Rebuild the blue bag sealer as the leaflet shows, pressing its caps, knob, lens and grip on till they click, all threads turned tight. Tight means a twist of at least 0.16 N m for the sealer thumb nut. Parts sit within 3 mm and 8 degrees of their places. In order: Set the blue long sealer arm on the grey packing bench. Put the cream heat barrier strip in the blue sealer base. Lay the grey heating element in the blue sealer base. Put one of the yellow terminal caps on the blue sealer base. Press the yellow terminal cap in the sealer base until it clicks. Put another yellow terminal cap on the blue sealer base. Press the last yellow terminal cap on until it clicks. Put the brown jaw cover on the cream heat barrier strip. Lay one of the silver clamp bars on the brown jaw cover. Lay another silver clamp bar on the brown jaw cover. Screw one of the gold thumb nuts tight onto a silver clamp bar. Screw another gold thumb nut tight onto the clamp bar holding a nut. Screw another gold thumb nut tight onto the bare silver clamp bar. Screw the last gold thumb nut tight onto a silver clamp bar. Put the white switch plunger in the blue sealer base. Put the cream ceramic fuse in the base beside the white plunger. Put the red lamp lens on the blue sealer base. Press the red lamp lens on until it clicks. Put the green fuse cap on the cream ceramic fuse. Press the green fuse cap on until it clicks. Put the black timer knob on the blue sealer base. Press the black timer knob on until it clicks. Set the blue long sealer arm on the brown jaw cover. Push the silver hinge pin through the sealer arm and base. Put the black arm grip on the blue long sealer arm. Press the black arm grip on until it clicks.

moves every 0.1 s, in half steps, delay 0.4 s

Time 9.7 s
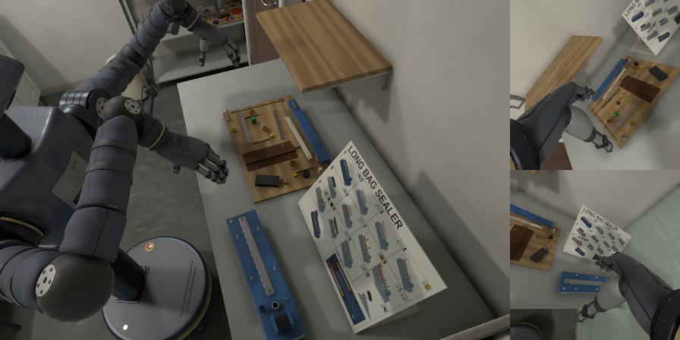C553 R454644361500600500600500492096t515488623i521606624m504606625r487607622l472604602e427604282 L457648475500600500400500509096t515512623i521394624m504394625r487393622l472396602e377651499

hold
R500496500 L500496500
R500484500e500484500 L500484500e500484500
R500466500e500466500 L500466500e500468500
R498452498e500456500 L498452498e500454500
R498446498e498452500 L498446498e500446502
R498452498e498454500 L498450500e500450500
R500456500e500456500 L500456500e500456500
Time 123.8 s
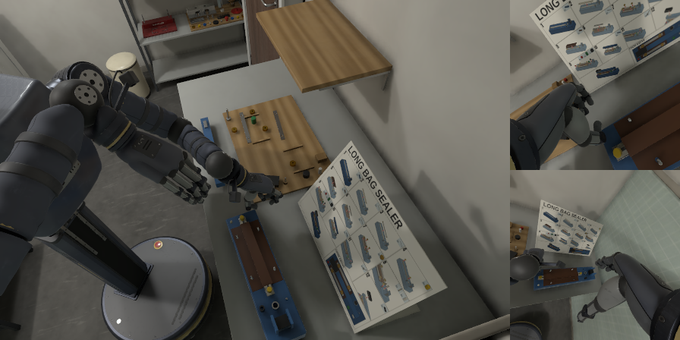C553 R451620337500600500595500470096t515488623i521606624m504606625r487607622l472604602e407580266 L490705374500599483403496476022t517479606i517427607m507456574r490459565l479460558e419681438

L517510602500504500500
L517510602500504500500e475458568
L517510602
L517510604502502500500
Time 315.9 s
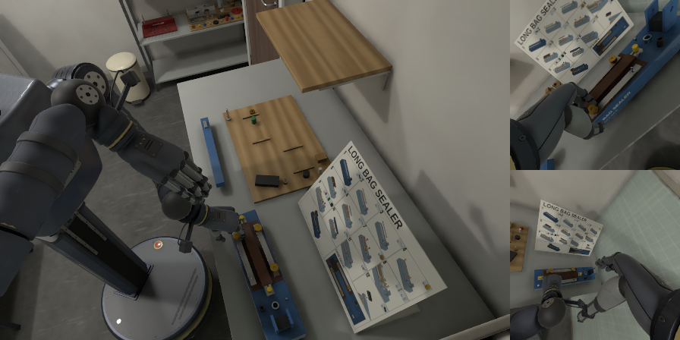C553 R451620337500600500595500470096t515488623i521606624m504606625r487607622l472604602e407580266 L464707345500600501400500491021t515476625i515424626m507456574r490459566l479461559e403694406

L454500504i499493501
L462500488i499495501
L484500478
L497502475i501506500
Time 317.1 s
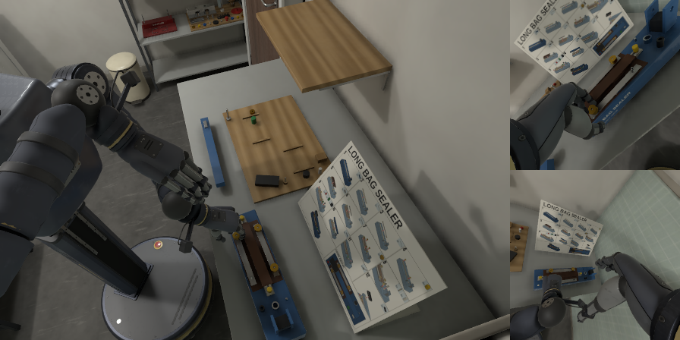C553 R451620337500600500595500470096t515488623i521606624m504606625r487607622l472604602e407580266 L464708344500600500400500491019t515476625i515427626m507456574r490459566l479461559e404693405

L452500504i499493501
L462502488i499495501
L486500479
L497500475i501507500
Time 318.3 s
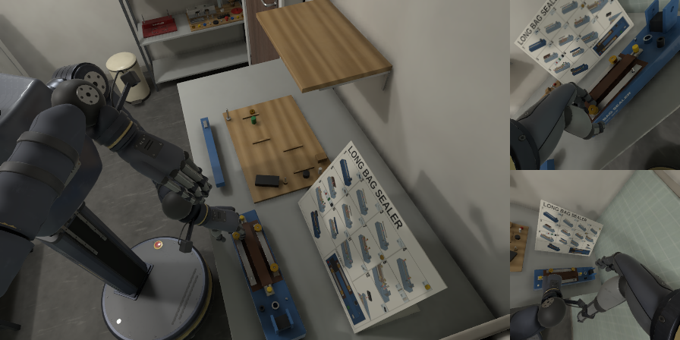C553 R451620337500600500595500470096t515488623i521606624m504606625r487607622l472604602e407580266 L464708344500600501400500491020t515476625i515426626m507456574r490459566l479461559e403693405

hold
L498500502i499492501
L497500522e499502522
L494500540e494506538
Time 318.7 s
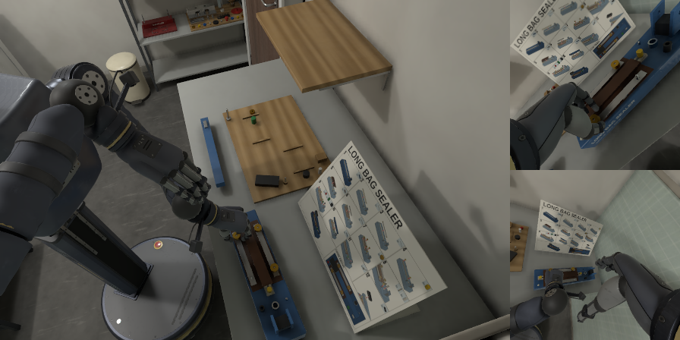C553 R451620337500600500595500470096t515488623i521606624m504606625r487607622l472604602e407580266 L470707345499600500400499491014t515475625i516438624m507456574r490459566l479461559e406692405

L471502529e480508528
L452502504e471510510
L462502486
L486500479500500500500i500502500
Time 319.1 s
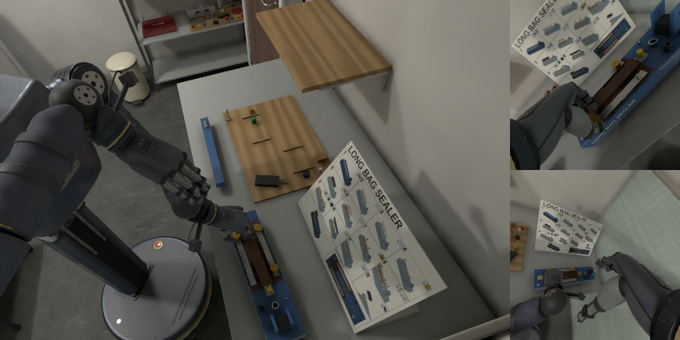C553 R451620337500600500595500470096t515488623i521606624m504606625r487607622l472604602e407580266 L469707348500600500400500491018t515476625i515430625m507456574r490459566l479461559e405693409

L497500477i501508500
L497500475i502511500
L496500472i502514499
L499502475i503516498
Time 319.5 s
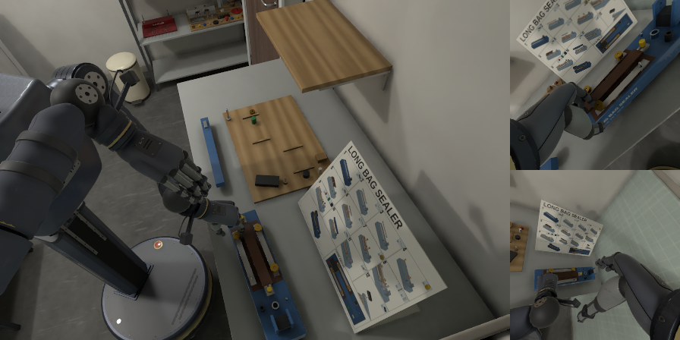C553 R451620337500600500595500470096t515488623i521606624m504606625r487607622l472604602e407580266 L463707349500600501400500490022t515476625i513422626m507456574r490459566l479461559e402694409

L519502488i503518498
L540500504i502516497
L533498528i501510498
L508500541i499497500
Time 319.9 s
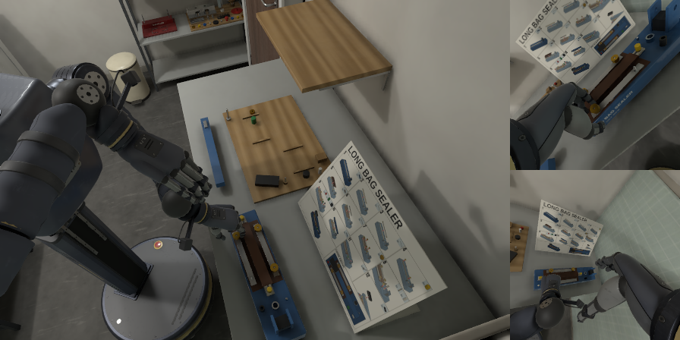C553 R451620337500600500595500470096t515488623i521606624m504606625r487607622l472604602e407580266 L464707345500600500400500490022t515476625i514422627m507456574r490459566l479461559e402694406

L474500527i499493502
L454498504i499492502
L464500486i499494501
L486500479
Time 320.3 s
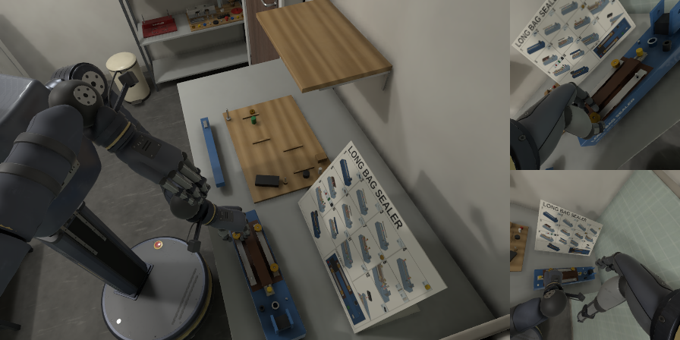C553 R451620337500600500595500470096t515488623i521606624m504606625r487607622l472604602e407580266 L469707348500600500400500491013t515476625i516439624m507456574r490459566l479461559e404693408

L495502474i501506499
L497502475i502509499e509496486
L495500474i503513499
L499500475i503516498
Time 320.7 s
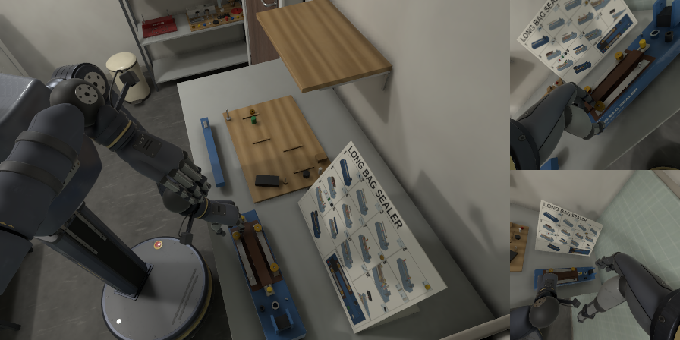C553 R451620337500600500595500470096t515488623i521606624m504606625r487607622l472604602e407580266 L463707349500600500400500490021t515475625i513423626m507456574r490459566l479461559e401694409

L519500486i503517498
L542500505i502515497
L535498528i501509498
L507500542i499497501
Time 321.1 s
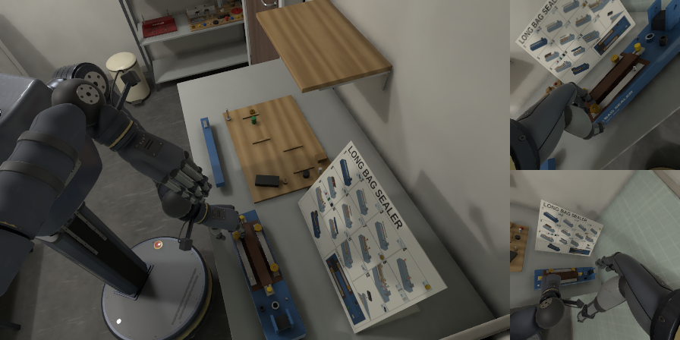C553 R451620337500600500595500470096t515488623i521606624m504606625r487607622l472604602e407580266 L464707345500600500400500490022t515476625i514421626m507456574r490459566l479461559e402694406

L474500527i498493502
L452500504
L462500486i499495501
L486500479
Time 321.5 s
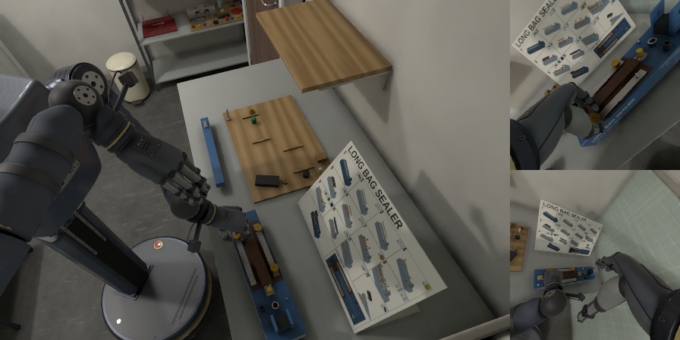C553 R451620337500600500595500470096t515488623i521606624m504606625r487607622l472604602e407580266 L469707347500600500400500491014t515476625i517439623m507456574r490459566l479461559e405693408

L497502475i502506499
L498502473i502510499
L495500474i503513499
L497500475i503515498
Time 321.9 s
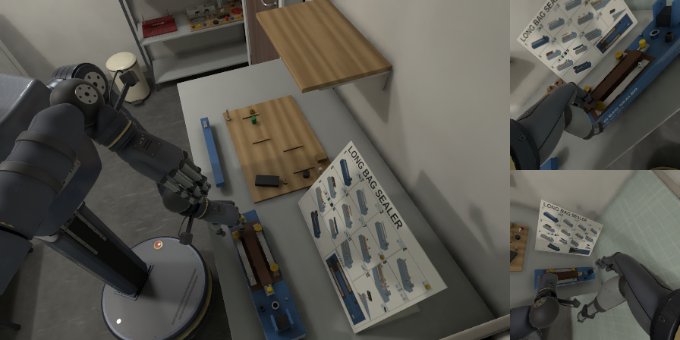C553 R450620337500600500595500470096t515488623i521606624m504606625r487607622l472604602e407580266 L463707349500600500400501490021t515475625i513423626m507456574r490459566l479461559e401694409

L519500488i502517498e520492492
L542500505i501515497
L535498530i501509498
L508500541i500497501
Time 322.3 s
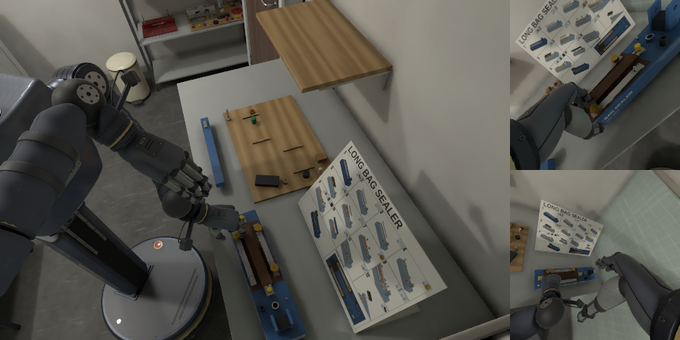C553 R451620337500600500595500470096t515488623i521606624m504606625r487607622l472604602e407580266 L464707345500600500400500490022t515476625i514422626m507456574r490459566l479461559e402694405

L474500527i499493502
L453500502i499493501
L462500486i499495501
L486500481i500501500
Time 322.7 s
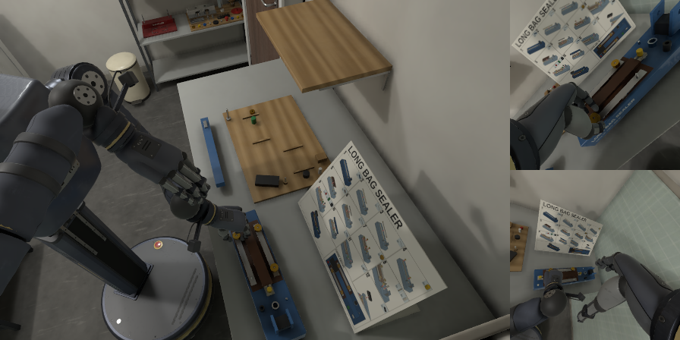C553 R451620337500600500595500470096t515488623i521606624m504606625r487607622l472604602e407580266 L469707348500600500400500491014t515476625i516439624m507456574r490459566l479461559e405693409

L497502477i501507499
L497502475i502510499
L496502472i502513499
L497500475i503515498
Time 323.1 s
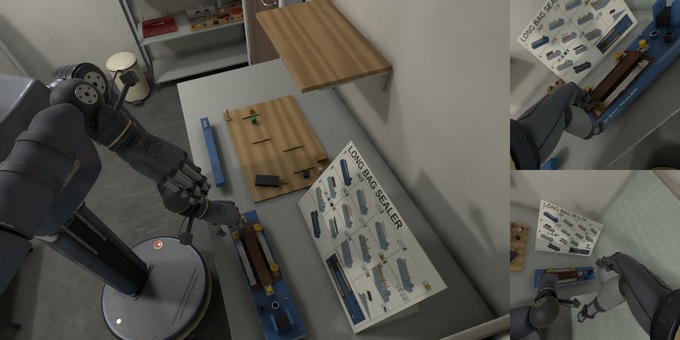C553 R451620337500600500595500470096t515488623i521606624m504606625r487607622l472604602e407580266 L463707349501600500400501490021t515475625i513423626m507456574r490459566l479461559e401694409

L519500488i503517498
L540500504i502516497
L535500528
L508500541i499497501e503502535
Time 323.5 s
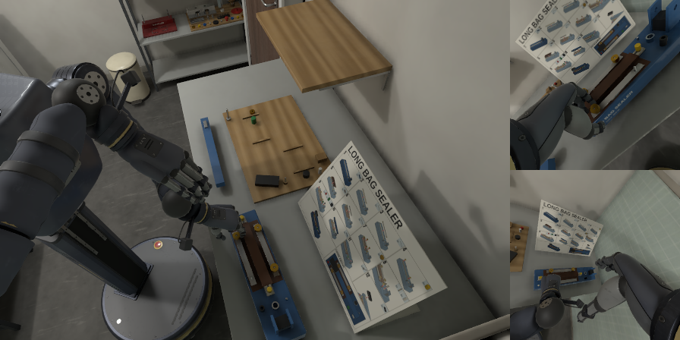C553 R451620337500600500595500470096t515488623i521606624m504606625r487607622l472604602e407580266 L464707345500600500400500490022t515476625i514422626m507456574r490459566l479461559e402694405

L474500527i499493502
L454500504i499493502
L464500488i499495501
L484500478
